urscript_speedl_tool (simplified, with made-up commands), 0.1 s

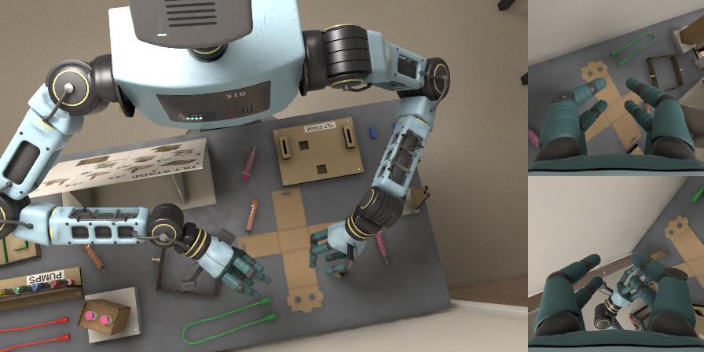R -15 1010 1, 78 43 -46, -25 88 40, 40, tips 19 -28 131, 19 28 131, -19 28 131, -19 -28 131. L 135 1125 45, -46 77 -45, -88 -33 34, 25, tips 19 21 131, 19 -21 131, -19 -21 131, -19 21 131. Base. Camera 2101, 0 98 21, 100 0 0

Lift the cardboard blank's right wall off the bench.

right: speedl(in_tool([-0.045, 0.181, 0.045, -0.53, -0.34, -0.63]), a=5)
right: rq_move(164)
right: set_thumb([0.000, 0.000, 0.000])
right: set_index([0.000, 0.000, 0.000])
right: set_middle([0.000, 0.000, 0.000])
right: set_ring([0.000, 0.000, 0.000])
left: speedl(in_tool([-0.076, 0.037, 0.028, -0.03, -0.01, -1.05]), a=5)
left: rq_move(196)
left: set_thumb([0.000, 0.000, 0.000])
left: set_index([0.000, 0.000, 0.000])
left: set_middle([0.000, 0.000, 0.000])
left: set_ring([0.000, 0.000, 0.000])
set_base([0.000, 0.000, 0.00])
